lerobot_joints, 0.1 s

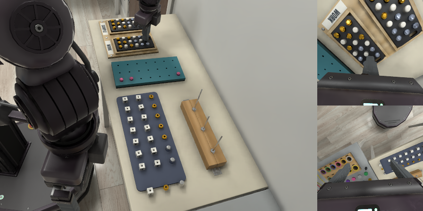R joints -20 126 25 119 -73 29 138, 403 -326 259, 0 0 -100, 0 100 0, 110. L joints 94 58 -116 99 -68 -1 107, 455 311 43, 0 0 -100, 40 92 0, 0. Torso joints 732. Base. Camera 496 -490 693, 5 60 -80, 99 8 12
{"right_j1.pos": -19.8, "right_j2.pos": 125.6, "right_j3.pos": 24.9, "right_j4.pos": 119.4, "right_j5.pos": -72.9, "right_j6.pos": 29.0, "right_j7.pos": 137.8, "right_grip.pos": 100, "left_j1.pos": 94.1, "left_j2.pos": 58.3, "left_j3.pos": -115.8, "left_j4.pos": 99.4, "left_j5.pos": -67.5, "left_j6.pos": -1.5, "left_j7.pos": 106.7, "left_grip.pos": 0, "t1.pos": 731.7, "forward.pos": 0.0, "left.pos": 0.0, "turn_left.pos": 0.0}

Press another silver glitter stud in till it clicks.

{"right_j1.pos": -20.8, "right_j2.pos": 126.4, "right_j3.pos": 25.3, "right_j4.pos": 118.6, "right_j5.pos": -72.4, "right_j6.pos": 29.3, "right_j7.pos": 137.9, "right_grip.pos": 100, "left_j1.pos": 92.3, "left_j2.pos": 57.0, "left_j3.pos": -116.3, "left_j4.pos": 97.2, "left_j5.pos": -65.7, "left_j6.pos": -1.6, "left_j7.pos": 105.9, "left_grip.pos": 0, "t1.pos": 730.7, "forward.pos": -0.1, "left.pos": 0.0, "turn_left.pos": 0.0}
